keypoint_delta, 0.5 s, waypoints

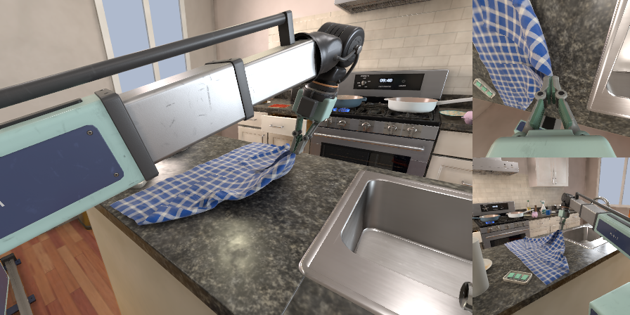R 145 179 509, -22 96 18, 75 28 -60, 0. Base. Camera 1232, -1 37 93, 100 3 0

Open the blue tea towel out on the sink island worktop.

R552605458492496507485495513 B500500500
